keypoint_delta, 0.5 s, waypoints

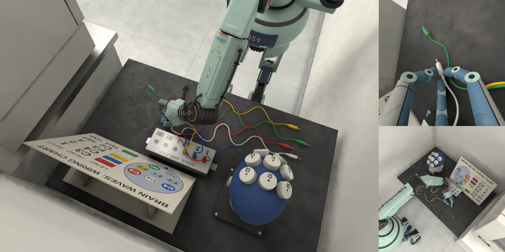R -99 821 441, -53 74 42, 58 67 -46, 18, tips 0 -18 147, 14 6 146, -15 8 147. Base. Camera 839, -1 91 42, 100 1 0

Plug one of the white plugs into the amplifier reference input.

R499501500509510493492490507t500499500i477491489m518491491 B500500500
